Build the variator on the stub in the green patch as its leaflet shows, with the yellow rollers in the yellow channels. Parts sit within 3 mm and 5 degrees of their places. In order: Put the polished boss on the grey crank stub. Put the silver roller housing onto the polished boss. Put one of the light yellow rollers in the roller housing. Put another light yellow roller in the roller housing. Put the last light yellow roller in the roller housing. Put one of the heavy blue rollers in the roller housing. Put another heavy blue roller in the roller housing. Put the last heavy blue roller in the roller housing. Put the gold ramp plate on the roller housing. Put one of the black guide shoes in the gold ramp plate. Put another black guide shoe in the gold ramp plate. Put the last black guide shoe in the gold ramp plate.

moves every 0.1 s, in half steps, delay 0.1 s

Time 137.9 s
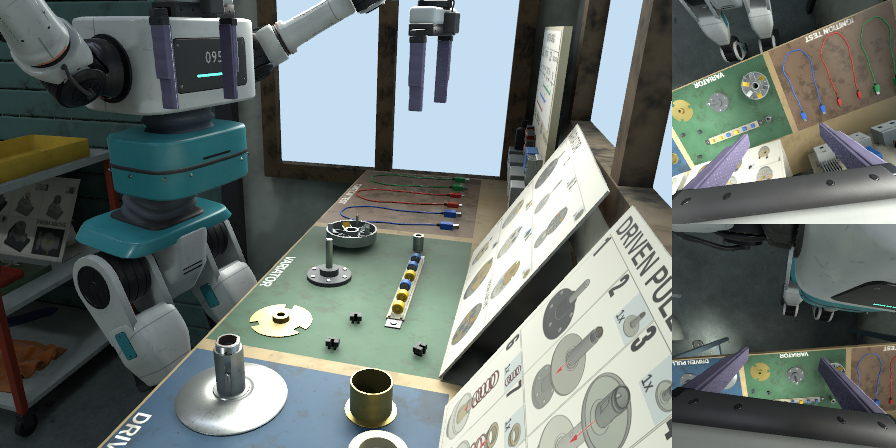C519 R449525471500600501547499588128e400468415 L547532516500600500547500588128e518476585

hold
B502500506
B508500521
B516501538
L505502502 B521501549
L503502503 B520501549
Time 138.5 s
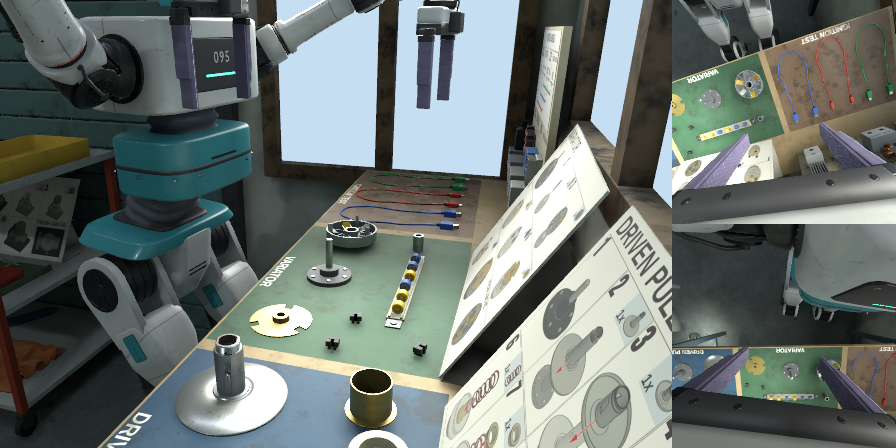C519 R458525473500600501540499592128e410468413 L552532525500600500540500592128e518476590

R501500502 B515500539
B508500521
R498500499 L498498499
R497500497 L499500496
hold
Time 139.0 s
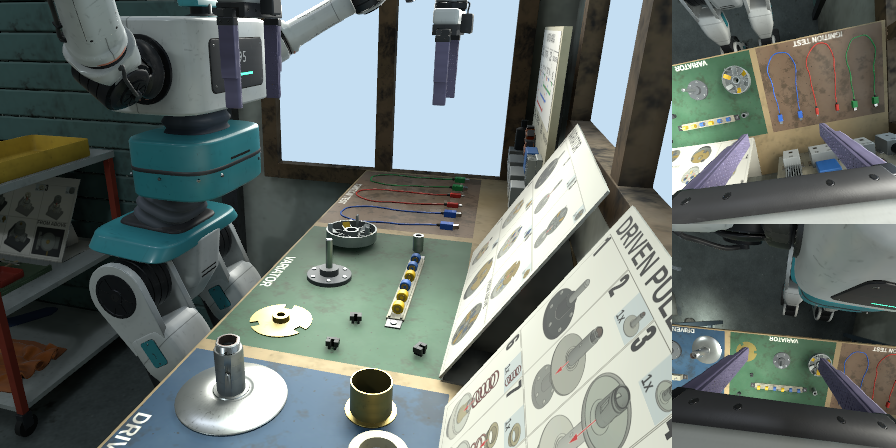C519 R470525475500600500531500595128e431468411 L558532536500600500531500595128e518476599

L500500500
hold
hold
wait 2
R501500498500502500500
R502498491499504498500
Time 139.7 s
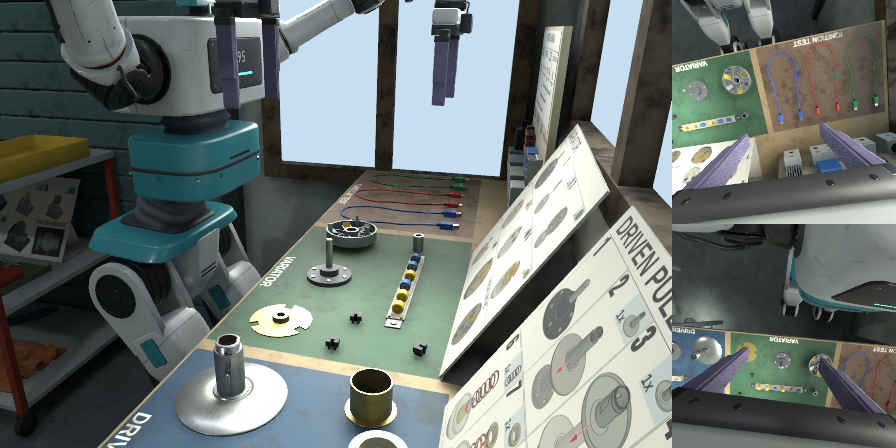C519 R469525475500600501531500595128e430468411 L558532536500600500531500595128e518476599

R502496485499508498500
R503496479499512498500e476498496
R505494472499516496500e466498494
R505492464498518494500e461502492
R504492458500520494500e456506489
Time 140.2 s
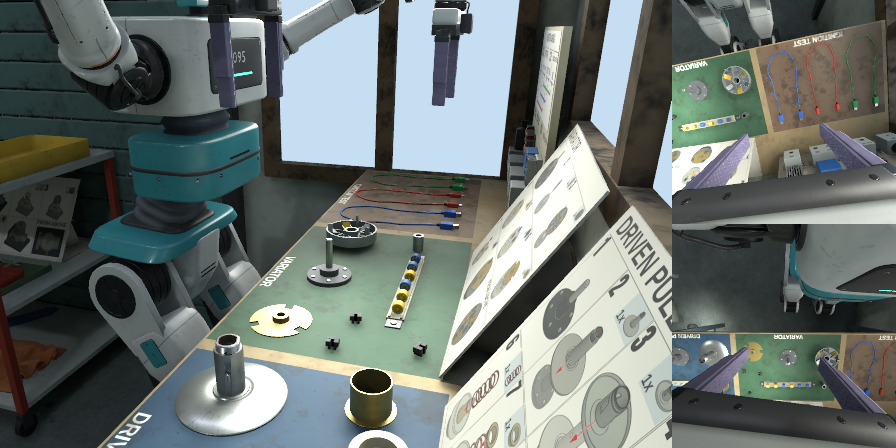C519 R470524469503600500541499591128e426468410 L558532536500600500531500595128e518476599

R502492452502524493500e449510486
R499492449502528493500e447514487
R498492445502530493500e445520485
R496494443506530492500e441526486
R491496442508530492500e438534485
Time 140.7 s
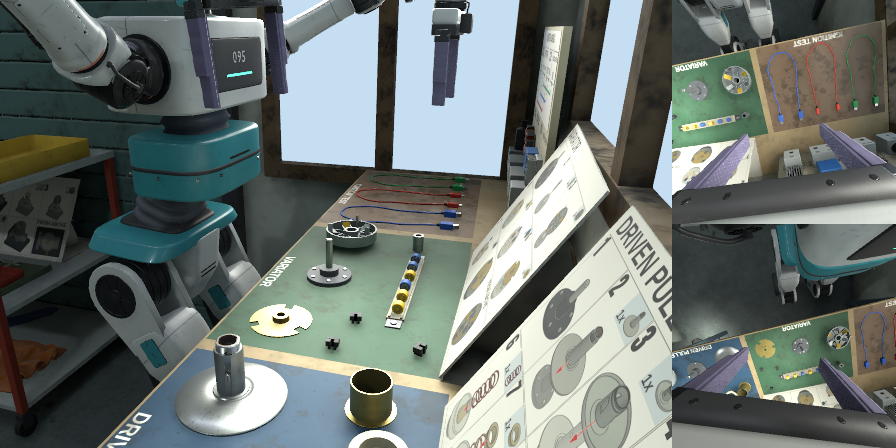C519 R471522456509600502562493578128e412472406 L558532536500600500531500595128e518476599

R489500443510530491500e441540486
R488504447513530493500e445548485
R489510451515528494500e451556486
R489516457517526494500e457564486
R491520467519524495500e465568486
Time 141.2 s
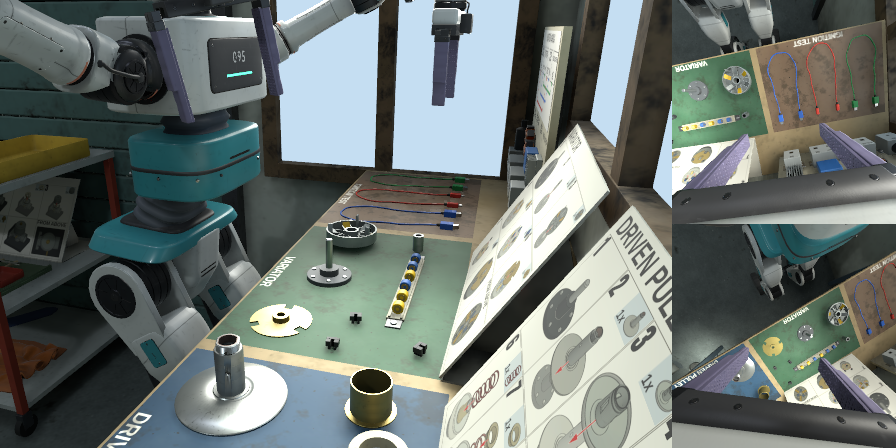C519 R468523441518598511580479556128e396485402 L558532536500600500531500595128e518476599

R496524476522520496500e478574485
R502530485524516496500e488580487
R507532496524510498500e505582486
R512532507522504498500e517578487 Le500500500
R519534518521500501500e530572488
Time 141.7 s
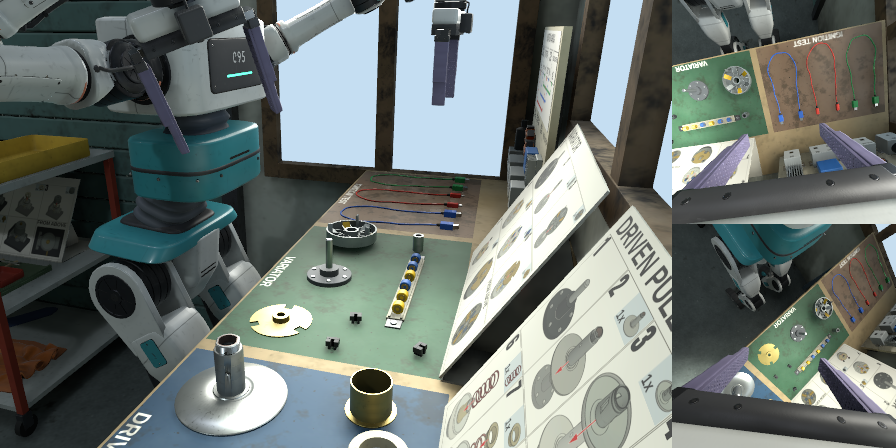C519 R468531437524592530586466537128e392507398 L558532536500600500531500595128e518476599

R526532530519496501500e545568490
R531528541517490502500e556564492
R533524549515486502500e567556495
R533520556509484502500e578546498
R533516562505480503500e587532502
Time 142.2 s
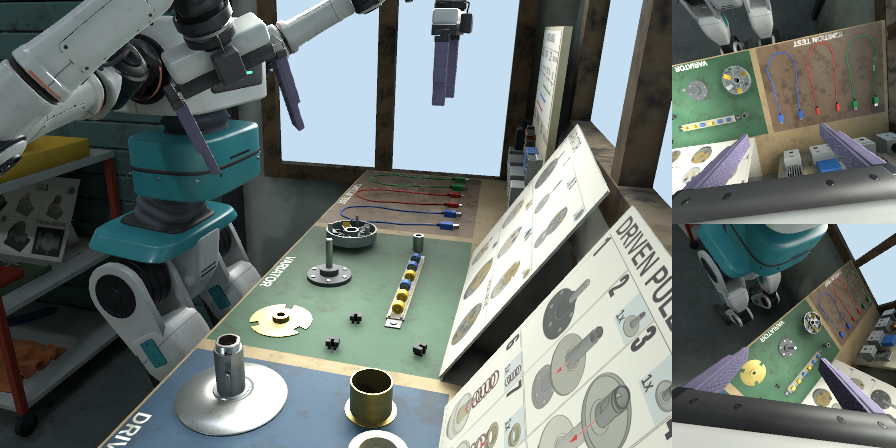C519 R476538447519586547584461538128e405525396 L558532536500600500531500595128e518476599

R531512564501478504500e590518506
R529510563497478503500e589506510
R525508564492476502500e588496512
R520506561488476501500e587484517
R516506556484478502500e581474518
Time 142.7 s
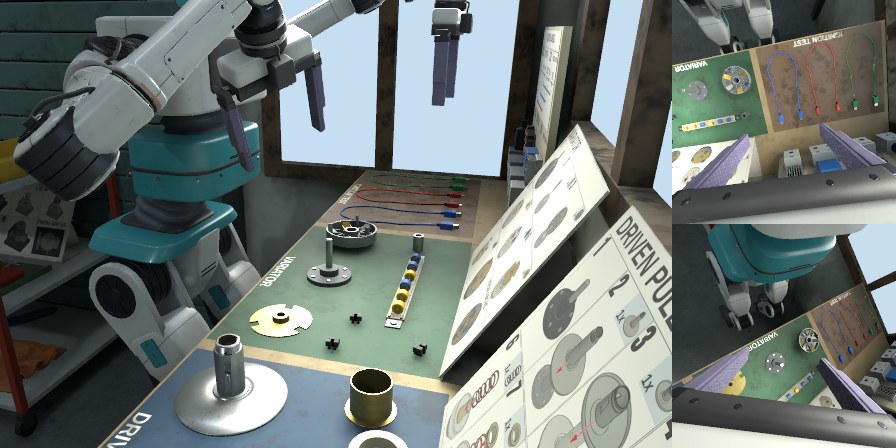C519 R483541465506589546575465557128e430529398 L558532536500600500531500595128e518476599

R513506550482480501500e576466522
R509504543479482499500e571462525
R508504537479482499500e560460524
R508506529477484498500e552454524
R506506523477488498500e548458527
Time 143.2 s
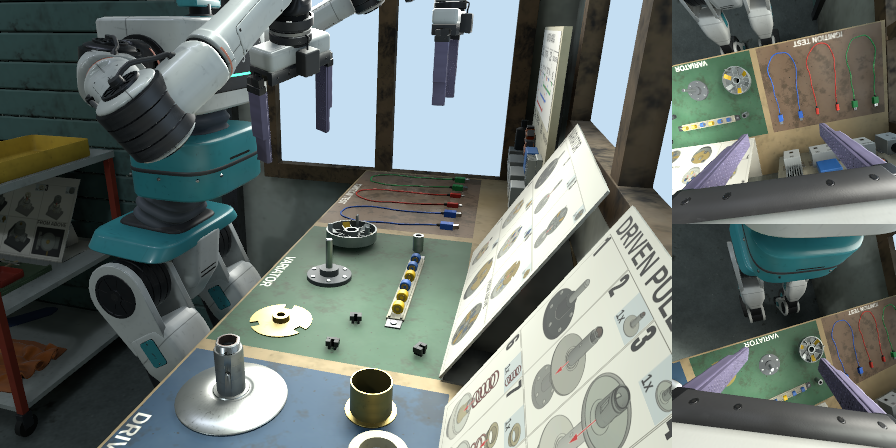C519 R486543477498596528563479575128e451520404 L558532536500600500531500595128e518476598

R505506519479490497500e540460527 Le500500500
R504506514481490497500e531460523
R504504509481492497500e526460522
R503502505483494498500e521466519
R503502503487496499500
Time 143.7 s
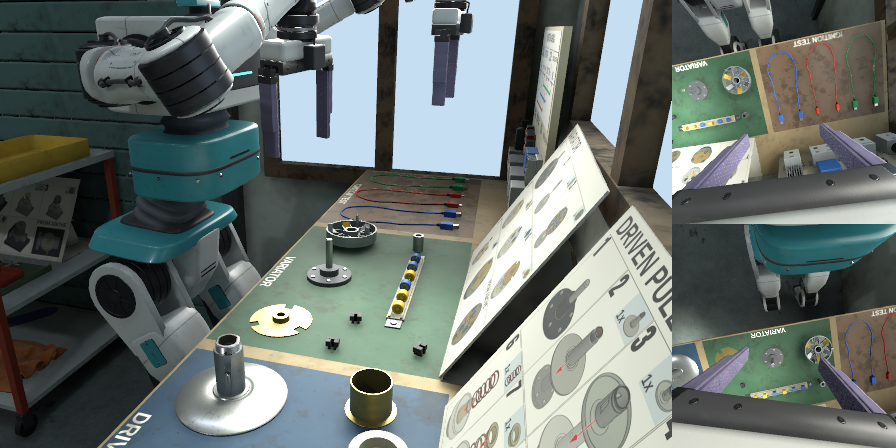C519 R487544481499600507555494583128e461508411 L558532536500600500531500595128e518476599

R502502501489496499500e511480512
R502502501491496498500
hold
hold
hold
